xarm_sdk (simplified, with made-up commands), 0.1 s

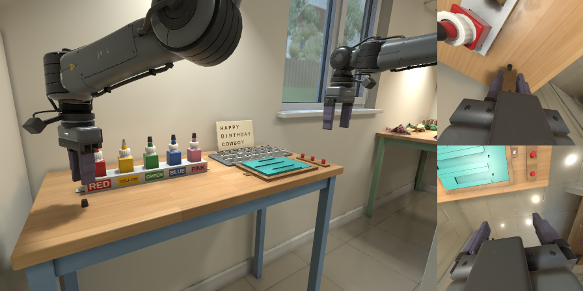R 219 -249 180, 0 0 -100, 0 -100 0, 94. L 421 474 74, -1 2 -100, -91 -41 0, 30. Base. Camera -165 485 269, 81 -55 -22, -56 -83 2
right.set_servo_cartesian([219.3, -249.4, 180.1, -179.9, 0.0, 0.0])
right.set_gripper_position(850)
left.set_servo_cartesian([421.1, 474.3, 73.6, 179.7, 1.3, -66.0])
left.set_gripper_position(272)
base.move(0.0, 0.0, 0.0)

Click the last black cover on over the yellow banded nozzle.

right.set_servo_cartesian([219.4, -249.7, 180.2, -180.0, 0.0, 0.0])
left.set_servo_cartesian([419.2, 479.3, 51.6, 179.9, 0.1, -63.0])
base.move(0.2, -0.1, 0.0)
